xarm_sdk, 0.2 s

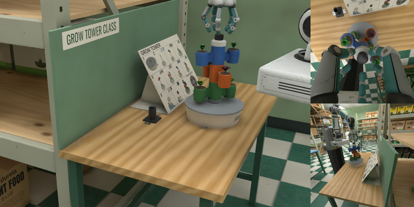R 471 -103 379, 0 0 -100, -78 -62 0, 64, tips 0 -41 146, 38 -13 146, 24 31 146, -23 33 146, -38 -12 146. Base. Camera -259 1232 655, 57 -73 -37, -78 -62 2
arm.set_servo_cartesian([471.0, -103.0, 379.2, 179.9, 0.1, -51.4])
arm.set_gripper_position(346)
arm.move_thumb(0.0, -41.2, 146.5)
arm.move_index(37.5, -12.6, 146.4)
arm.move_middle(23.7, 31.4, 146.4)
arm.move_ring(-23.4, 32.6, 146.4)
arm.move_little(-38.2, -12.5, 146.3)
base.move(0.0, 0.0, 0.0)

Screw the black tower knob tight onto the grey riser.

arm.set_servo_cartesian([450.8, -98.2, 401.7, 179.9, 0.1, -51.3])
arm.set_gripper_position(403)
arm.move_thumb(0.0, -45.9, 146.8)
arm.move_index(42.9, -14.4, 146.4)
arm.move_middle(26.9, 37.2, 146.3)
arm.move_ring(-26.4, 37.0, 146.7)
arm.move_little(-43.7, -13.8, 146.7)
base.move(-0.1, 0.1, 0.0)
